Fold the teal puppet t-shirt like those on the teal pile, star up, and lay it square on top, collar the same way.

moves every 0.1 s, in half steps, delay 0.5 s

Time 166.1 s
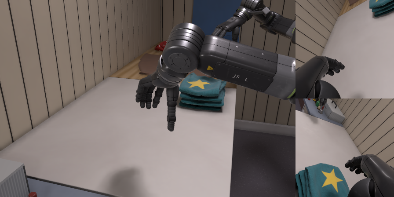C522 R580558538483598491413481455096t515487623i521606624m504606625r488607621l472601604e657541611 L510570407492600504535506406096t515513623i521394624m504394626r487393621l472396602e592541369

hold
hold
hold
hold
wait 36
done
